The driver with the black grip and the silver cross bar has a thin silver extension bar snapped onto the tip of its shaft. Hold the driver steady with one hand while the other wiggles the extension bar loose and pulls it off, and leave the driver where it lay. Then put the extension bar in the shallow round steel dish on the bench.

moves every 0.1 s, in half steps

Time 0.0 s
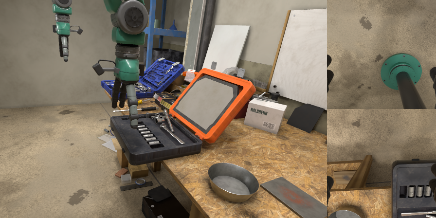C519 R480550384500600500455500589126t500425646i512574647m488574647e431449361 L389532499500600500545500411126t500575645i512426647m488426647e342433468

Lt500499500i500501500m500501500
R496502509502500501500t500506500i500494500m500494500 L507502503t500494500i500506500m500506500
R493502523504500501500t500512500i500489500m500489500 L521504506501500496500t500488500i500512500m500512500
R487506551509500505500t500511500i500489500m500489500 L548510514505500493500t500488500i500512500m500512500
R480508582516500508500t500509499i500490499m500490499 L579518523506500489500t500490500i500511500m500511500
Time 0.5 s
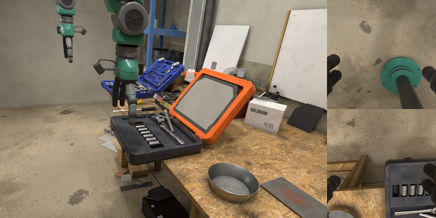C519 R479551391498600504455495589109t500436646i512562647m488562647e431449363 L395534501503600502545500411107t500563646i512439647m488439647e345435468

R476512604520500510500t500507500i500489500m500489500 L598524530507498486500t500493500i500511500m500511500
R476512609520502510500t500506500i500489500m500489500 L603524532508498484500t500495500i500511500m500511500
R479514607520502510500t500506500i500488500m500488500 L602530530508498484500t500495500i500511500m500511500
R483516609522502508500t500506500i500489500m500489500 L602530530508500484500t500494500i500511500m500511500
R483520609522500508500t500507500i500489500m500489500 L600532531509500482500t500493500i500511500m500511500
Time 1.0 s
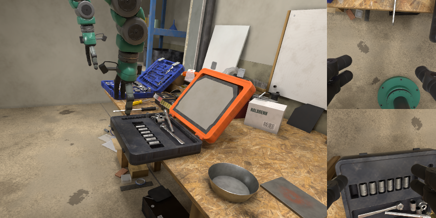C519 R473554420490597522457476587082t500446646i512546647m488546647e433456373 L422541509514599508546500411082t500554646i512455647m488455647e360446473

R483524609522500510500t500508500i500488500m500488500 L600536531509500482500t500492500i500512500m500512500
R483526609520502510500t500509500i500488500m500488500 L600536531509498482500t500491500i500512500m500512500
R487526608520502510500t500509500i500488500m500488500 L598542528508498484500t500491500i500505500m500505500
R485530608522500508500t500509500i500489500m500489500 L598542528511498483500t500491500i500505500m500505500
R486536606522500508500t500509500i500495500m500495500 L600544529511500483500t500491500
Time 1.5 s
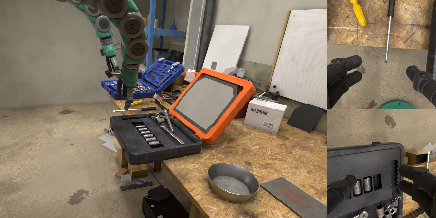C519 R468562448481590538460457581053t500459646i512529647m488529647e436468386 L447551517527595515547501412058t500541646i512466647m488466647e375461477

R488534607522502508500t500511500i500495500m500495500 L596546529509500482500t500500499i500502500m500502500
R488536607522502510500t500512500 L593550531509498482500t500486497i500512497m500512497
R487542604522502510500t500506499i500494499m500494499 L592552528509498482500t500497500i500501500m500501500
R487542604521502508500t500520494i500483495m500483495 L592556528509500482500t500496500
R482550600520502510500t500502500i500499500m500499500 L588560527509500482500t500501501i500495501m500495501
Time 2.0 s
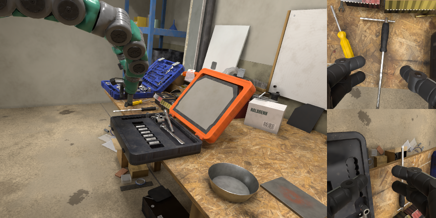C519 R465571476474580554466441573023t500478643i512518645m488518645e437485402 L471565524539590521548500412046t500534645i512470647m488470647e388482482

R480550599522502508500t500500501i500505501m500505501 L588564527509500482500
R476550587520502510500i500509502m500509502 L574564524508498484500
R475540572517500506500 L559554520507498486500
R479530550513500505500 L540542513506500489500
R486518531 L521532508505500493500
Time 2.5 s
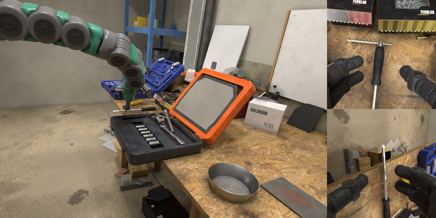C519 R460581494470570564470429564035t500473645i512526646m488526646e436503414 L486579529547584526548500412048t500533646i512468647m488468647e397505485

R493512514504502501500 L509516505
hold
R498502499502500501500
R500500500
hold
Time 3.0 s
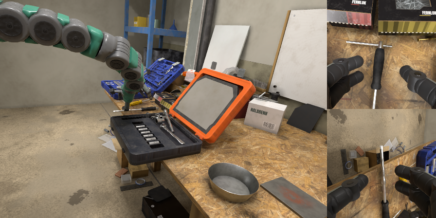C519 R459582496470569565471428563035t500473646i512526646m488526646e436505415 L487580529548583527549500413048t500533646i512468647m488468647e397507485

Rt500501500 Lt500499500i500501500m500501500
R495504507498500499500t500505500i500495500m500495500 L501510503t500495500i500505500m500505500
R489512517 L504528508
R482524530496500499500t500505500 L503550510499500502500t500495500i500505500m500505500
R479536539493500497500t500501500i500499500m500499500 L504566508499500504500t500495500i500505500m500505500
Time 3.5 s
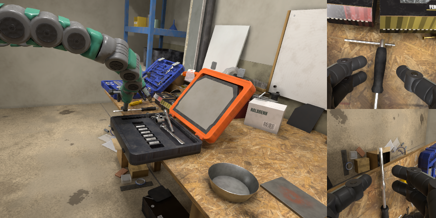C519 R456586500470571564470430564025t500479645i512521646m488521646e434506418 L488586531548584527548500413038t500528646i512473647m488473647e398512486

R478538543493498495500t500509497i500493498m500493498 L500570504497500503500t500498500i500501500m500501500
R480536537495498496500t500502500i500498500m500498500 L499560502t500491497i500507498m500507498
R486528525496500499500t500508497i500494498m500494498 L499540502499500502500t500497500i500503500m500503500
R493520514t500516494i500488496m500488496 L500528500t500490497i500508498m500508498
Rt500497501i500501501m500501501 L500514500t500482493i500515495m500515495
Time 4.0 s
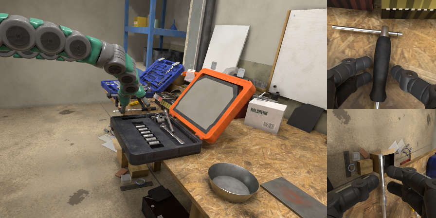C519 R453593507471574561468433567003t500492641i512512644m488512644e431512427 L488598531546585526548500413021t500519644i512481645m488480645e400525487

R499502502 Lt500503501i500499501m500499501
L499504497t500507503i500496502m500496502
R500500500i500503501m500503501 Lt500499501i500500501m500502500
Lt500482493i500513495m500512496
Lt500470485i500522491m500521492
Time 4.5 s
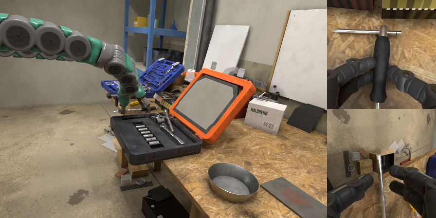C519 R453593507471574561468433567020t500481645i512518646m488518646e431512427 L488598531546585526548500412015t500515643i512485645m488481645e400525487

Lt500473485i500521491m500524490
Li500521491m500525490
hold
hold
R495514513t500502500i500498500m500498500
R489528524498498499500t500506499i500495499m500495499
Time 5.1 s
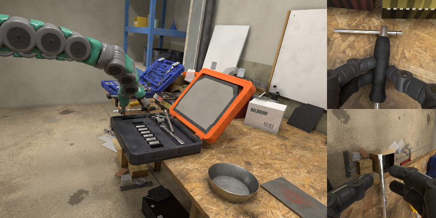C519 R452595508471574560468433567019t500481645i512517646m488517646e431513427 L487598531546585526548501413013t500514643i512485645m488482645e400525486

R486532525t500501500i500498500m500498500
R490524520t500506498i500495498m500495498
R493518512t500499501i500501501m500501501
R495512507
R499506504i500502501m500502501
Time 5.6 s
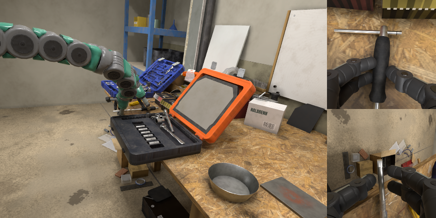C519 R450599512471575560467433567015t500484645i512516647m488516647e429519432 L487598531546585526548501413013t500514643i512485645m488482645e400525486

hold
hold
Rt500503500i500497500m500497500
Rt500505500i500495500m500495500
Rt500506500i500495500m500495500
Rt500505500i500495500m500495500
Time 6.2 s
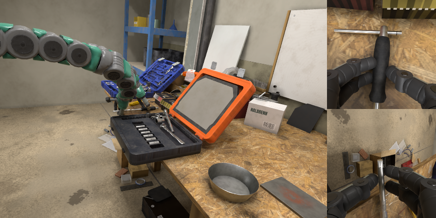C519 R450600512471575560467433567006t500488646i512511647m488511647e429520432 L487598531546585526548501413013t500514643i512485645m488482645e400525486

Rt500506500i500495500m500495500 Lt500475487m500525489
Rt500500499i500497500m500499500
Rt500511494i500492496m500492496
Rt500521488i500484492m500484492
Rt500528483i500479488m500479488
Rt500527484i500480489m500480489
Rm500480490
Ri500480490
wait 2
R497498501499502502500
R496496500499504504500
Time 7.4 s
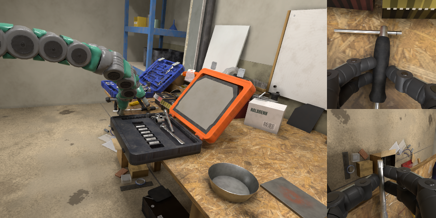C519 R450600512471574560468433567001t500490645i512509646m488509646e429520432 L487598531546585526548501413013t500514643i512485645m488482645e400525486

R497500497501498498500
R496506492503492493500
R493502495501498498500
R489496500497506507500
R490500498499500502500
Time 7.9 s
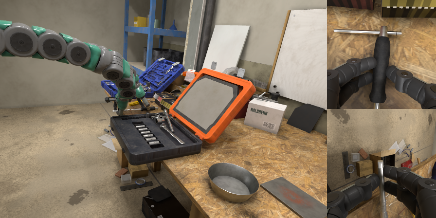C519 R449599512471574560469433567001t500490645i512509646m488509646e429518431 L487598531546585526548501413013t500514643i512485645m488482645e399524486

R492506493502490494500
R488504491501494496500
R487498495499502502500
hold
R497498501
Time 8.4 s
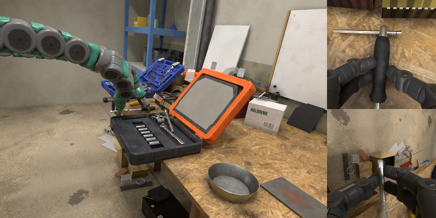C519 R447600511470574560467433566001t500491645i512509646m488509646e428516431 L487598531546585526549500413013t500514643i512485645m488482645e400525486

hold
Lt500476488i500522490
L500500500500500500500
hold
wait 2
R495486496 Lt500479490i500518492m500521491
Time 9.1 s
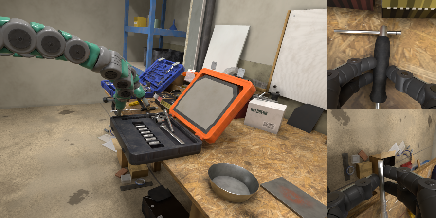C519 R447600511470574560467433567001t500491645i512509646m488509646e428516431 L487598531546585526549501413013t500515643i512486645m488482645e400524486

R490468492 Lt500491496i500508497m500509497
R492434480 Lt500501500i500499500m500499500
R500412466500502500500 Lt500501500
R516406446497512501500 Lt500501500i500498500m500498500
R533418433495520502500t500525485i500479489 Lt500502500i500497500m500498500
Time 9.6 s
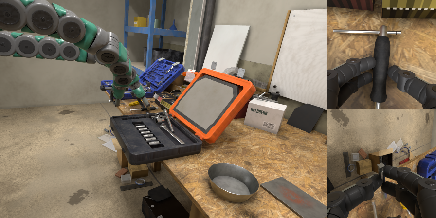C519 R448581502474574561471433569000t500495643i512510647m488505644e428499422 L487598531546585526549500413018t500517644i512484645m488480645e400524486

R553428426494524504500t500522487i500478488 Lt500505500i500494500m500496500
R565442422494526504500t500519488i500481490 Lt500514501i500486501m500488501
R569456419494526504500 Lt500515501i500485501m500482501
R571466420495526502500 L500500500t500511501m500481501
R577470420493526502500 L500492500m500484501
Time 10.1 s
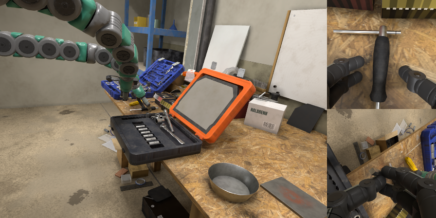C519 R465569482487577563490436576000t500497642i512508645m488502643e434483403 L487598531546585526549501413049t500532645i512469646m488464646e400524486

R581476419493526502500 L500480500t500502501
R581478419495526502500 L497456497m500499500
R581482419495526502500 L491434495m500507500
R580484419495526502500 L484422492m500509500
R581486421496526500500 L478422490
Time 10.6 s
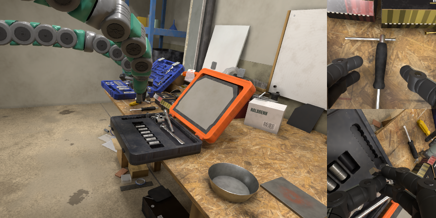C519 R486564461499579561509440579000t500497642i512508645m488502643e440478389 L485584530546585526549500413050t500534646i512468646m488464647e398511485

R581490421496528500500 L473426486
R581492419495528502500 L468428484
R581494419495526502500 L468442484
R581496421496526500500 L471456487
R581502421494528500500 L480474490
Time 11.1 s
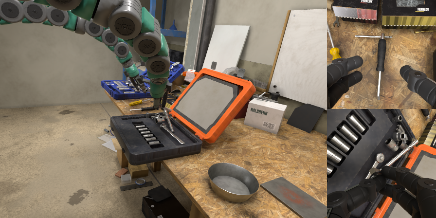C519 R507562441512582556529443577000t500497642i512508645m488502643e446478378 L477569526546585526549500413049t500534646i512468646m488466647e392490482

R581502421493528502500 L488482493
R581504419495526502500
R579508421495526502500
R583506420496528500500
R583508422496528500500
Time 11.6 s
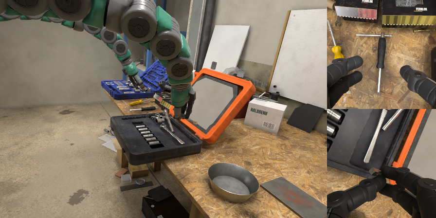C519 R528564420522585548548447570000t500497642i512508645m488502643e454484371 L476567526546585526549500413049t500534646i512468646m488466647e391487481

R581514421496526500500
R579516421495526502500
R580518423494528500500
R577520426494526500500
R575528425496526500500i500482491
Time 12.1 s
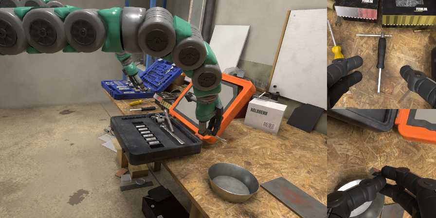C519 R548568400530587538563452560000t500497642i512508645m488502643e463499368 L476567526546585526549500413049t500534646i512468646m488466647e391487481

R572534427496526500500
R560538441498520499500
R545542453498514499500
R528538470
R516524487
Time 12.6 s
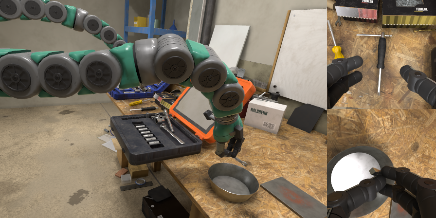C519 R561577388535588532571453552000t500498642i512508646m488502643e473518359 L476567526546585526549500413049t500534646i512468646m488466647e391487481

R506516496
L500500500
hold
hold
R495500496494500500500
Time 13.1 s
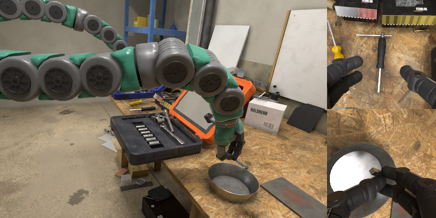C519 R561579387535588532571453552000t500498642i512508646m488502643e474520358 L476567526546585526549500413049t500534646i512468646m488466647e391487481

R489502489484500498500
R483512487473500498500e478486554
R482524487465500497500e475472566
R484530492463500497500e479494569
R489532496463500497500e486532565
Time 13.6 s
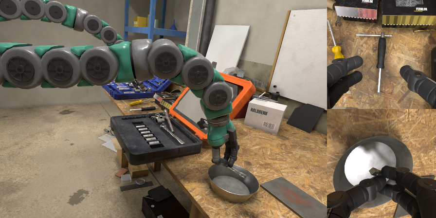C519 R557584384537593509570466563000t500498642i512508646m488502643e469517370 L476567526546585526549500413049t500534646i512468646m488466647e391487481

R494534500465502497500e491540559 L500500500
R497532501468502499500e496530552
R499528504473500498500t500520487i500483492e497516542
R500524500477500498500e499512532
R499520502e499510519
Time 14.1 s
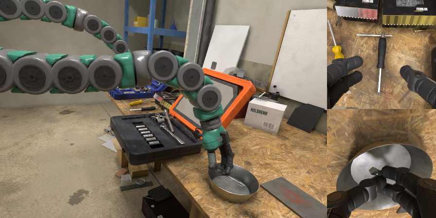C519 R557591383538591486570481569000t500498642i512508646m488502643e468524382 L476567526546585526549500413049t500534646i512468646m488466647e391487481

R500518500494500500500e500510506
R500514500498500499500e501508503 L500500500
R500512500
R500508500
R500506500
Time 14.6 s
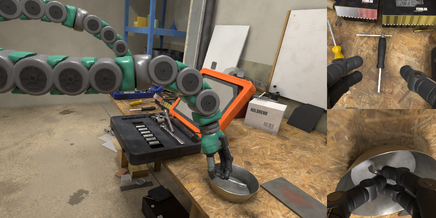C519 R557594383539591485570482569000t500498642i512508646m488502643e468526383 L476567526546585526549500413049t500534646i512468646m488466647e391487481

hold
hold
hold
Rt500510494i500491496m500493497
Rt500499500i500499500m500499500
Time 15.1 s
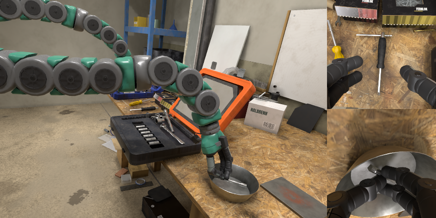C519 R557595383539591485570482569000t500498642i512508646m488502644e468526383 L476567526546585526549500413049t500534646i512468646m488466647e391487481

Ri500501500m500501500
Rt500499500i500502500m500501499
Rt500499499i500503500m500502499
Rt500498500i500504500m500502500
Rt500491502i500506501m500508502
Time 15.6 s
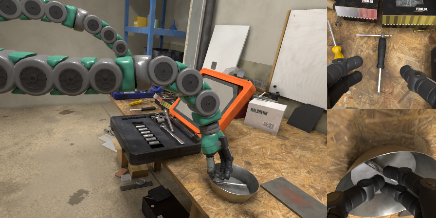C519 R557595383539591485570482569000t500495642i512511646m488505643e468526383 L476567526546585526549500413049t500534646i512468646m488466647e391487481

Rt500490503i500506501m500510503
Rt500490503
Rm500506501
Rt500496501
Ri500501500m500502501
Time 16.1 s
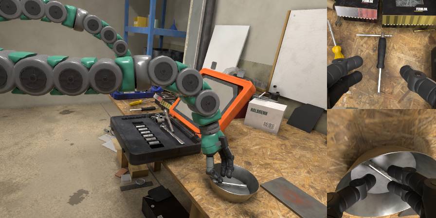C519 R557595383539591485570482569015t500483645i512516647m488515646e468526383 L476567526546585526549500413049t500534646i512468646m488466647e391487481

R500492500
R500478500
R496450500
R490418498
R481400495t500494500i500506500m500506500
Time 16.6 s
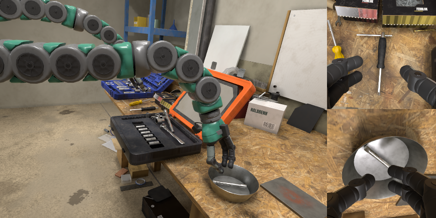C519 R556582383539591485570481569017t500483645i512517647m488516647e466517383 L476567526546585526549500413049t500534646i512468646m488466647e391487481

R472398494t500489500i500511500m500511500
R465418491t500484500i500516500m500516500
R468438494i500512500
R476464495
R488486498
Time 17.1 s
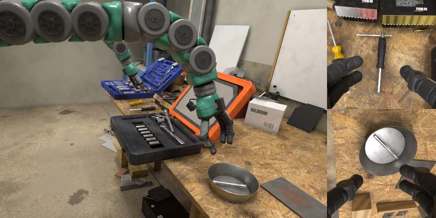C519 R548566381539591486570481569049t500466645i512532647m488532647e459494382 L476567526546585526549500413049t500534646i512468646m488466647e391487481

hold
hold
hold
hold
hold
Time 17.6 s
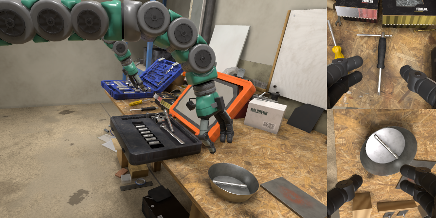C519 R548566381539591485570482569050t500466645i512533647m488533647e459494382 L476567526546585526549500413049t500534646i512468646m488466647e390487481

hold
hold
hold
hold
hold
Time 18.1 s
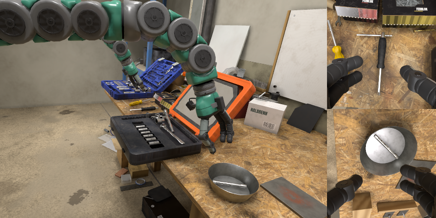C519 R548566381539591485570482569050t500466645i512533647m488533647e459494382 L476567526546585526549500413049t500534646i512468646m488466647e390487481

done
